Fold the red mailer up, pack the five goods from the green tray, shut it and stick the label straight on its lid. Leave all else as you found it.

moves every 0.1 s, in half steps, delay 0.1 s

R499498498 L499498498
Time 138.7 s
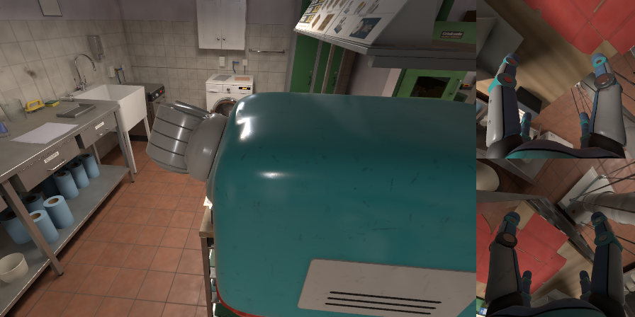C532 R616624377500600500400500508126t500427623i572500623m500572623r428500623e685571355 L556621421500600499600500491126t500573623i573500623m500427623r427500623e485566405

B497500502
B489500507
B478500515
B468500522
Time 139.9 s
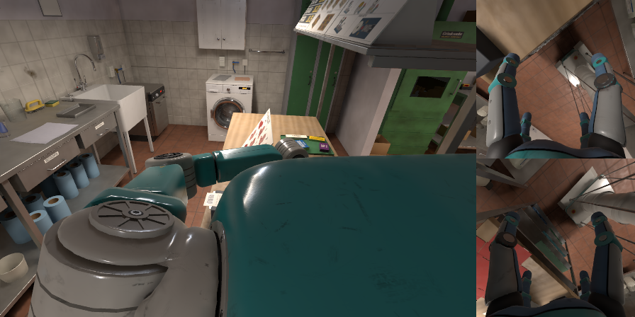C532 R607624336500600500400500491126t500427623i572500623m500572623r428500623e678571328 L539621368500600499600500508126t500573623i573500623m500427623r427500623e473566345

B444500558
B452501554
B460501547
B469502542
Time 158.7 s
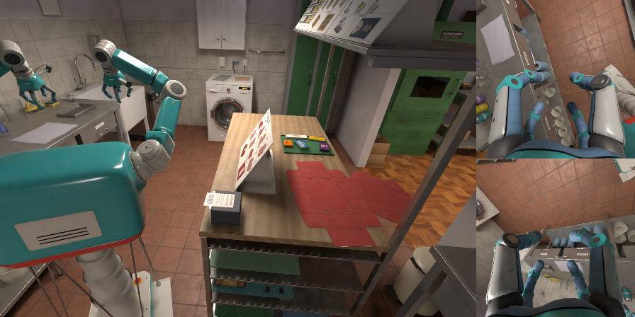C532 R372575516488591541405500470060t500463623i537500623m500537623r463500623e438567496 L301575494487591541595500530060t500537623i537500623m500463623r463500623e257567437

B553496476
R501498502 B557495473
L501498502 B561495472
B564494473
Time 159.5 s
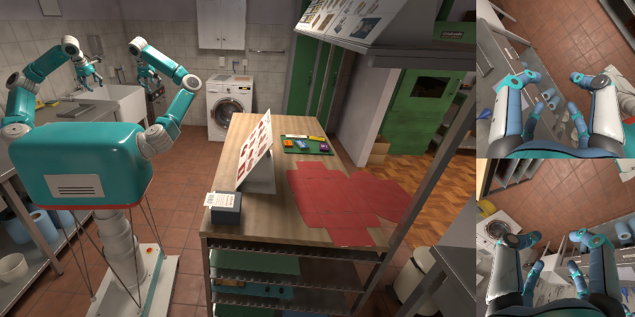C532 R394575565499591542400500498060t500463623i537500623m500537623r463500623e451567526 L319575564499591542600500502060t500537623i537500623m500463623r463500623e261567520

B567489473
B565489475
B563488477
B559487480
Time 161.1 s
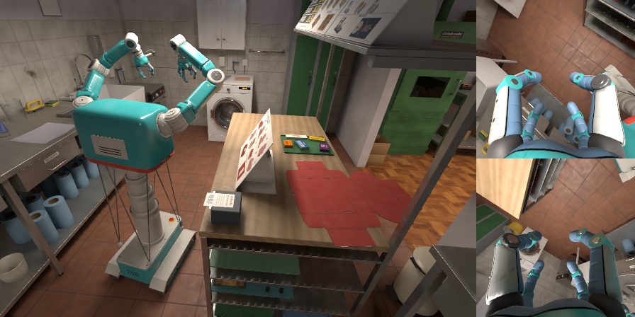C532 R433575618512591541404500529060t500463623i537500623m500537623r463500623e478567566 L362575639512591541596500472060t500537623i537500623m500463623r463500623e295567620

B507483470
R502496496 B509482468
L503498500 B510481468
B510479464
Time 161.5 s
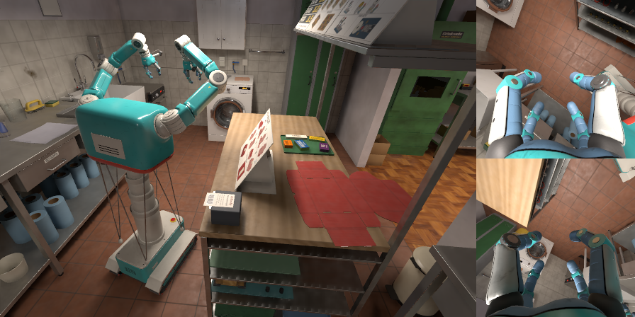C532 R444575612517591539408500539060t500463623i537500623m500537623r463500623e482567557 L375575641516591539592500462060t500537623i537500623m500463623r463500623e305567628

B511478459
B513476456
B515474455
B515473453
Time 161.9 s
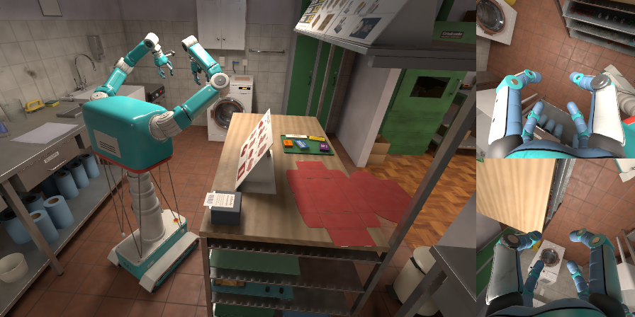C532 R459575601523591535416500555060t500463623i537500623m500537623r463500623e486567541 L396575642523591536584500446060t500537623i537500623m500463623r463500623e324567641

L500498500 B515471450
B516468449
R502498499 B516466445
B516464442
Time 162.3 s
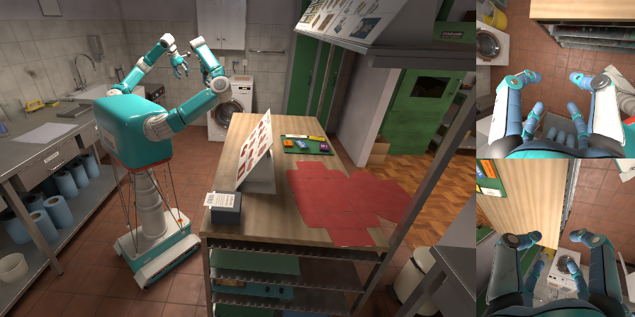C532 R475575586530591529430500571060t500463623i537500623m500537623r463500623e489567521 L423575640530591530570500429060t500537623i537500623m500463623r463500623e352567654

B517461441
B517459440
L502498499 B516456439
B515454441
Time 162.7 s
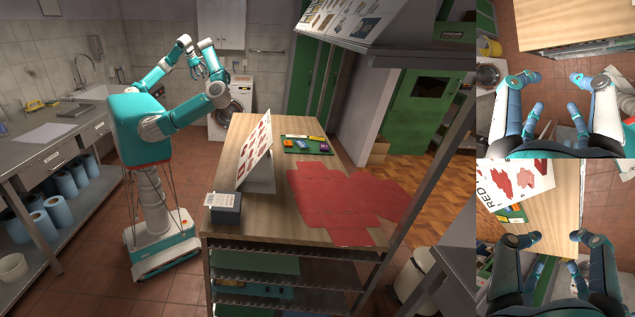C532 R490576565537591521450500586060t500463623i537500623m500537623r463500623e487567499 L452575630537591521550500414060t500537623i537500623m500463623r463500623e386567661

R499498498 B515451443
R499498498 B515448444
B514446446
B513444449
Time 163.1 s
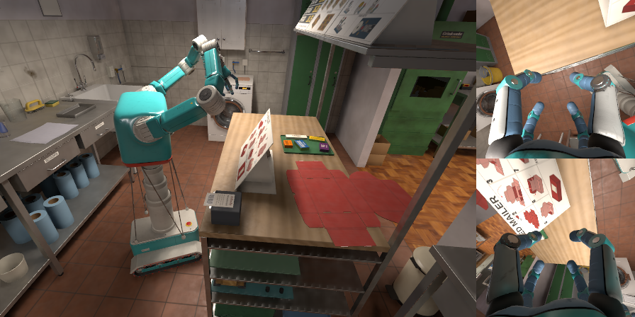C532 R499576542541591512472500596060t500463623i537500623m500537623r463500623e480567479 L478575614541591512528500404060t500537623i537500623m500463623r463500623e422567660

B512441454
B510438459
R500498500 B509436463
B509434468
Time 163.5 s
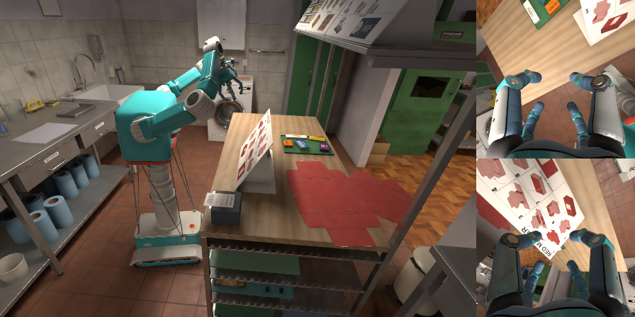C532 R503576521542591503492500600060t500463623i537500623m500537623r463500623e471567463 L498575596542591503508500400060t500537623i537500623m500463623r463500623e453567653

B507432473
B505430478
B504428486
B503427493
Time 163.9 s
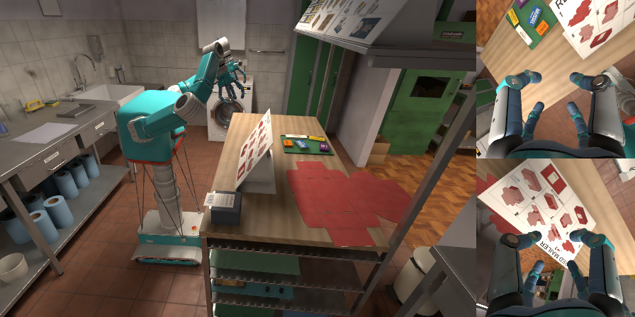C532 R504576507542591497506500600060t500463623i537500623m500537623r463500623e463567453 L509575582542591497494500400060t500537623i537500623m500463623r463500623e474567643

B501425499
B499424506
R494496502 L491496502 B498423513
hold
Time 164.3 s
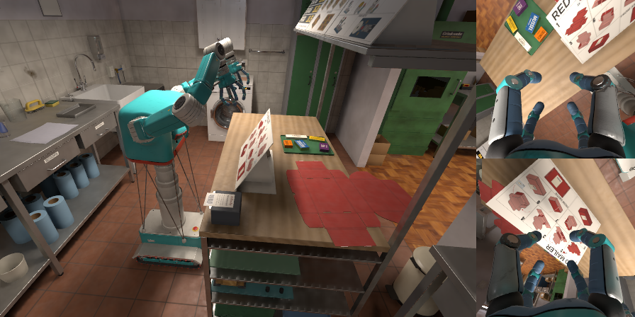C532 R506576506542591498506500600060t500463623i537500623m500537623r463500623e462567450 L511575581542591498494500400060t500537623i537500623m500463623r463500623e480567640

hold
L501496492
L502498496
hold
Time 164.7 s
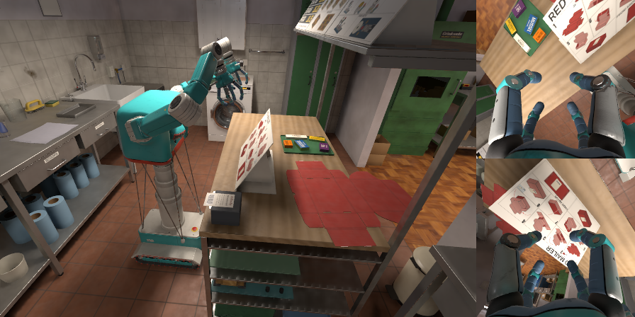C532 R502575501542591495512500599060t500463623i537500623m500537623r463500623e460567450 L511575575542591495488500401060t500537623i537500623m500463623r463500623e480567639

hold
L492494507
hold
hold
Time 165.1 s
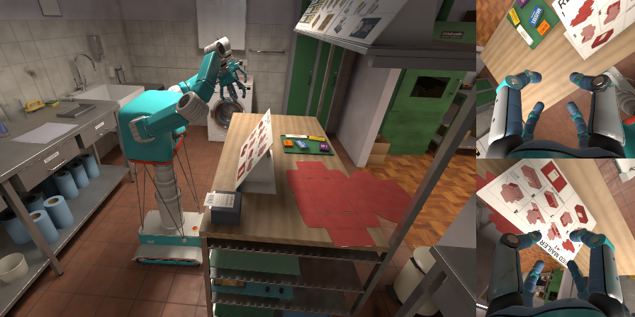C532 R505575509542591498504501600060t500463623i537500623m500537623r463500623e465567453 L509575584542591498496500400060t500537623i537500623m500463623r463500623e475567643

hold
R501498502 L501498502 B499499522
R499498508 B496498532
B497499507
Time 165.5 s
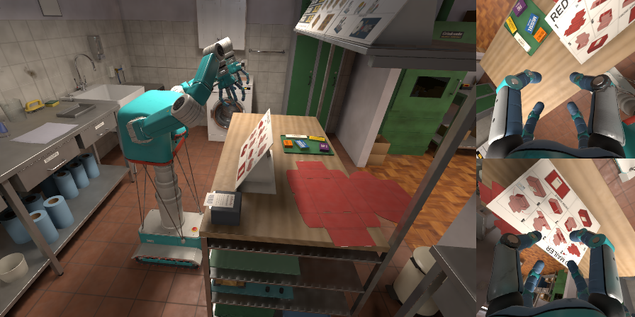C532 R505576503541591496509500600060t500463623i537500623m500537623r463500623e461567450 L512576578542591496491500400060t500537623i537500623m500463623r463500623e479567639

B499500490
B499500475
R500498500 B500500462
L493496498 B500499455
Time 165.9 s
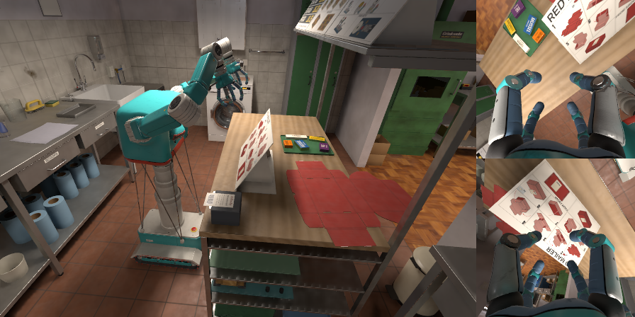C532 R502576501542591494512500599060t500463623i537500623m500537623r463500623e458567449 L511575575542591495488500401060t500537623i537500623m500463623r463500623e480567638

L498496494 B499497452
B499495447
B499494442
R499498498 B498492438
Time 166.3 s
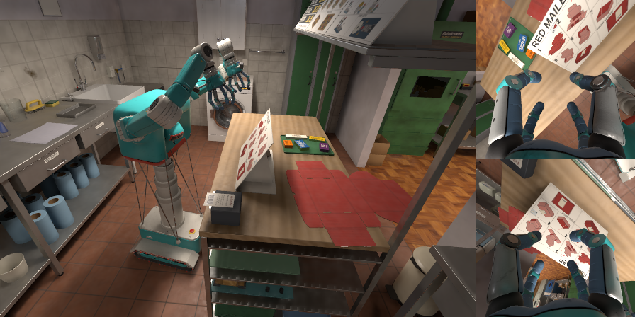C532 R492575486541591488527500596060t500463623i537500623m500537623r463500623e443567442 L513575558541591488473500404060t500537623i537500623m500463623r463500623e491567626

B498490434
B499487429
R499498498 L499498498 B500485425
B500483423
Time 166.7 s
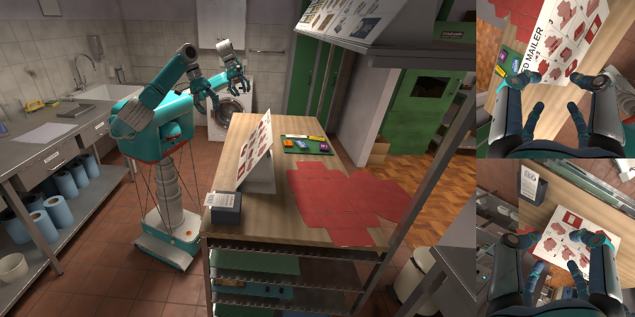C532 R477575470537591480546500589060t500463623i537500623m500537623r463500623e420567437 L511575536538591480454500411060t500537623i537500623m500463623r463500623e504567608

B501480422
B501478418
B502475420
B502473420
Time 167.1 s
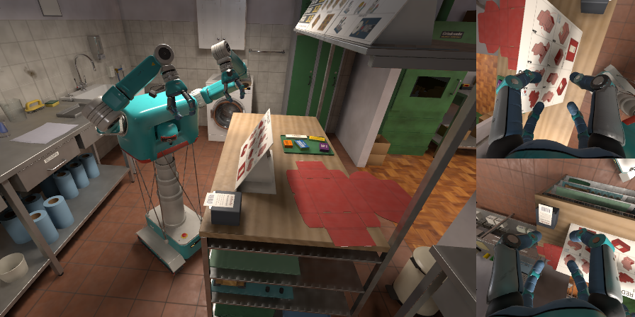C532 R455576454532591472566500575060t500463623i537500623m500537623r463500623e392567436 L504575510532591472434500425060t500537623i537500623m500463623r463500623e514567582

B502469426
B502466431
B502464432
L499498498 B501461436
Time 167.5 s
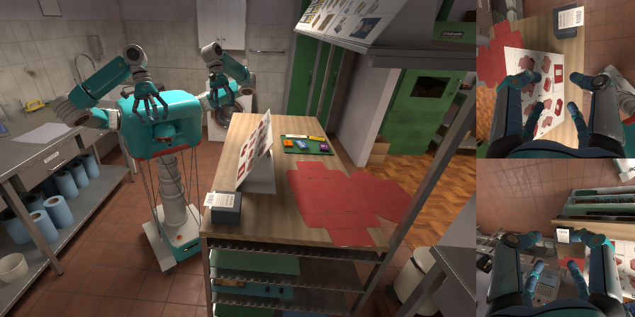C532 R428575443523591464584500555060t500463623i537500623m500537623r463500623e363567442 L491575484523591464416500445060t500537623i537500623m500463623r463500623e520567550

B501458441
B500455441
R497498500 B501452448
B500450455
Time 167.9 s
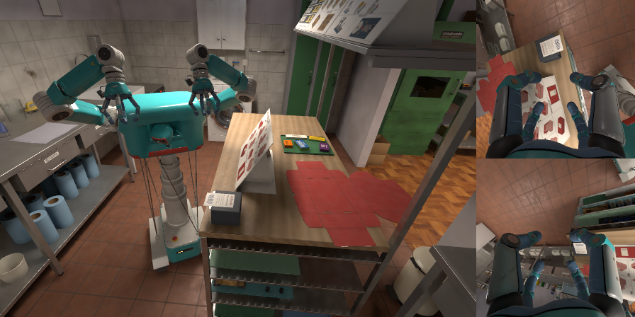C532 R403575439514591460594500534060t500463623i537500623m500537623r463500623e339567453 L474575463514591460406500466060t500537623i537500623m500463623r463500623e517567521

L501498502 B499447459
B499445460
B499443467
B498441476
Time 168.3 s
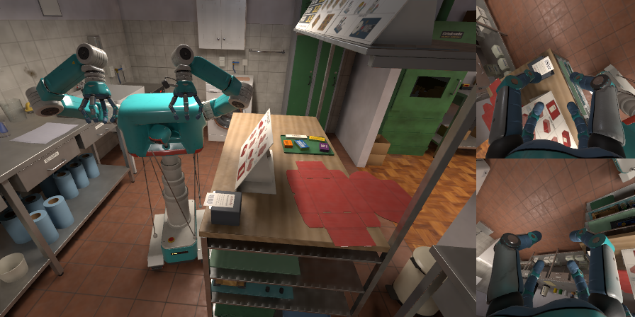C532 R384575439507591458599500516060t500463623i537500623m500537623r463500623e323567465 L458575450507591458401500484060t500537623i537500623m500463623r463500623e511567498

B498439481
R502494506 B497438482
B497436493
B497435493
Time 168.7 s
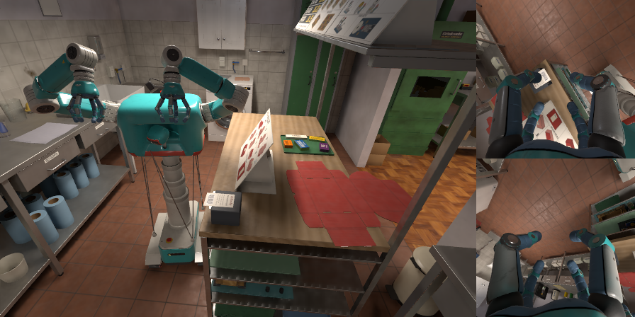C532 R374576439503591458600500507060t500463623i537500623m500537623r463500623e315567473 L449575444503591458400500493060t500537623i537500623m500463623r463500623e505567485

B496435495
R497498503 B497433509
B503433506
B516434505
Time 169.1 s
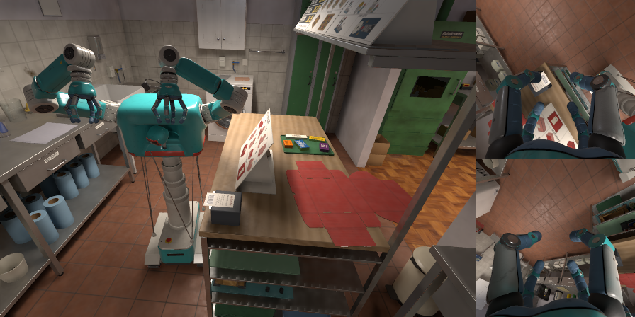C532 R371576439501591458600500503060t500463623i537500623m500537623r463500623e313567474 L446575441501591458400500497060t500537623i537500623m500463623r463500623e504567481

B530434516
R502502487 L504504489 B536435520
B533436521
B523436522
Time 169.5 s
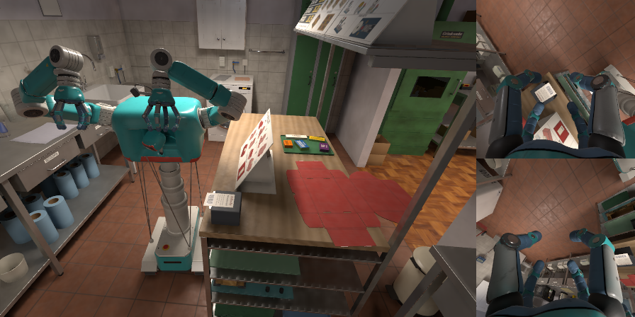C532 R369576423500591458600500501060t500463623i537500623m500537623r463500623e311567463 L444576423500591458400500499060t500537623i537500623m500463623r463500623e502567465

L497490515
hold
hold
R498496501
